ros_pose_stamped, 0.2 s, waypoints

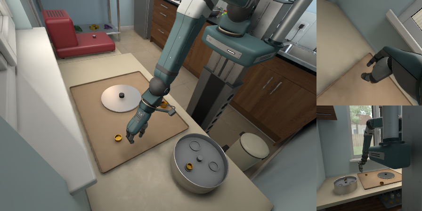R 654 158 93, 0 0 -100, 97 23 0, 15, tips 15 26 124, 15 68 126, 7 43 74. Base. Camera 815 434 626, -46 -53 -71, -83 54 14
pose: {position: {x: 0.6544, y: 0.1577, z: 0.0935}, orientation: {x: -0.622, y: -0.783, z: -0.002, w: 0.002}}
gripper: {position: 0.0147}
thumb: {thumb_x: 0.0153, thumb_y: 0.0257, thumb_z: 0.1243}
index: {index_x: 0.0154, index_y: 0.0680, index_z: 0.1255}
middle: {middle_x: 0.0066, middle_y: 0.0427, middle_z: 0.0735}
base: {forward: 0.0000, left: 0.0000, turn_left: 0.000}

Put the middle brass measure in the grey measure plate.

pose: {position: {x: 0.6843, y: 0.1093, z: 0.0849}, orientation: {x: -0.652, y: -0.758, z: -0.002, w: -0.001}}
thumb: {thumb_x: 0.0155, thumb_y: 0.0263, thumb_z: 0.1242}
index: {index_x: 0.0153, index_y: 0.0676, index_z: 0.1255}
middle: {middle_x: 0.0066, middle_y: 0.0433, middle_z: 0.0742}
